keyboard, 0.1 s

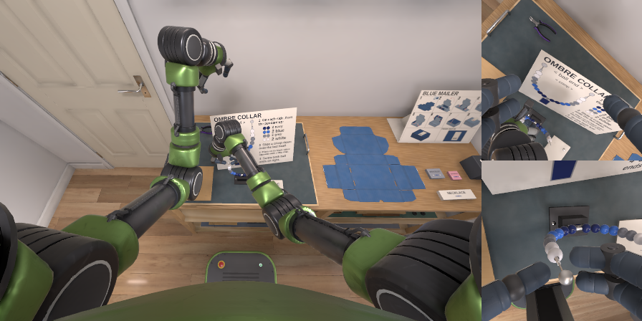R -54 788 441, 27 96 2, 96 -27 8, 17, tips 0 -17 129, 12 15 130, -12 18 131. L -89 440 564, -7 91 41, 82 -18 55, 72, tips 0 45 145, 12 -43 147, -12 -44 146. Base. Camera 1769, 0 87 50, 100 0 0

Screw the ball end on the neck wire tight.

R> d1 x1 L> x1
